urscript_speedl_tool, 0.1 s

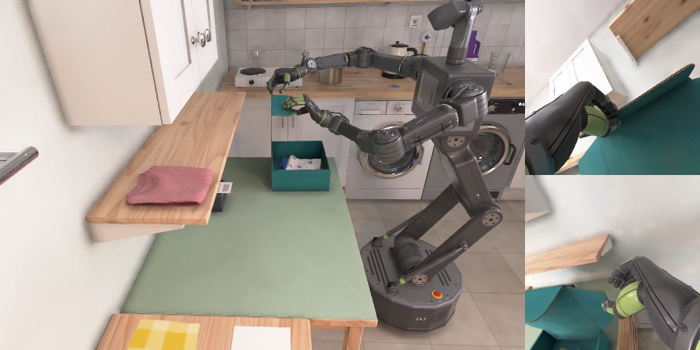R 51 491 1600, -33 54 -77, -94 -18 28, 32, tips 15 23 124, 21 70 125, 4 70 125, -12 70 121, -28 72 109. L 78 476 1323, -99 15 2, 15 99 -1, 0, tips 15 -37 124, 21 -52 126, 4 -53 124, -13 -51 122, -27 -59 109. Base. Camera 1625, -1 51 86, 100 3 0

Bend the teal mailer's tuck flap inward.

speedl(in_tool([0.000, 0.000, 0.000, 0.00, 0.00, 0.00]), a=5) # right
rq_move(170) # right
set_thumb([0.000, 0.000, 0.000]) # right
set_index([0.000, 0.000, 0.000]) # right
set_middle([0.000, 0.000, 0.000]) # right
set_ring([0.000, 0.000, 0.000]) # right
set_little([0.000, 0.000, 0.000]) # right
speedl(in_tool([0.004, 0.030, 0.013, 0.22, 0.00, 0.00]), a=5) # left
rq_move(255) # left
set_thumb([0.000, 0.000, 0.000]) # left
set_index([0.000, 0.000, 0.000]) # left
set_middle([0.000, 0.000, 0.000]) # left
set_ring([0.000, 0.000, 0.000]) # left
set_little([0.000, 0.000, 0.000]) # left
set_base([0.000, 0.000, 0.00])
